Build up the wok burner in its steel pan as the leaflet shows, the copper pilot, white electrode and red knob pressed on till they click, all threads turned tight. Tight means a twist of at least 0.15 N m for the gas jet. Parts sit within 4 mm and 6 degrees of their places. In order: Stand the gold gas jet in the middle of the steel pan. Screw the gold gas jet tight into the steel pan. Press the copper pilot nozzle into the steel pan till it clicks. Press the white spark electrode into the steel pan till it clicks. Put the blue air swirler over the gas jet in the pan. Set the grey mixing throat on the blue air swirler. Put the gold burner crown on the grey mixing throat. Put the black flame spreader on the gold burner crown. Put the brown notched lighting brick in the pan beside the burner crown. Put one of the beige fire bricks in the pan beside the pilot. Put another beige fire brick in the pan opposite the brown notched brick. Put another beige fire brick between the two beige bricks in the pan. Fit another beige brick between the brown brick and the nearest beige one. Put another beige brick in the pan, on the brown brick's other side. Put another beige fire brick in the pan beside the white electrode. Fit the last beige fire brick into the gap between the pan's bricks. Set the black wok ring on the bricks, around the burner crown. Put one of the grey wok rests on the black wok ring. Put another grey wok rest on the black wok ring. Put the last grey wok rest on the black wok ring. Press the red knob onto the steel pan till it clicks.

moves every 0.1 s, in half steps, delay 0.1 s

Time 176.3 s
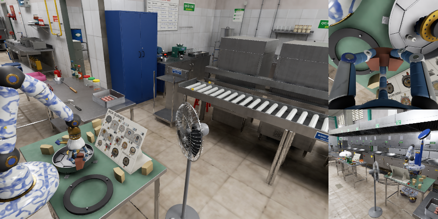C525 R377680463492600497529505596043t500472646i524515645m471516647e348551431

R395498530499454504500t499506498i494501499m514491494
R397498530499454504500e466498505
R399498532499454504500e467500509
R404498533501456506500e471502512
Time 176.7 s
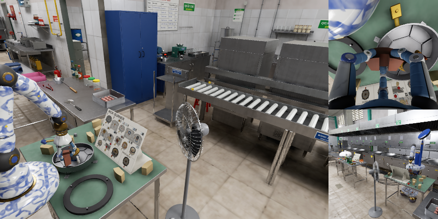C525 R355680469493599493495506600044t500472646i524515646m471517647e341550430

R421498529501464506500e480504513
R440500522501474504500e486506514
R468512514500486502500e494508519
R489520506500494502500
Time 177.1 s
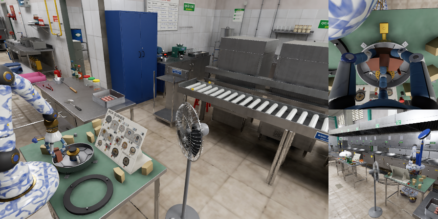C525 R339680474492599491471506596044t500472646i524515646m471517647e336551433

R498516500
hold
R500498500
hold
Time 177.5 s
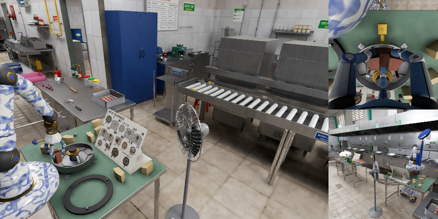C525 R339683474492599491470506595044t500472646i524515646m471517647e336552436

hold
hold
R501502494504496499500
R503508490508492497500
R503522492
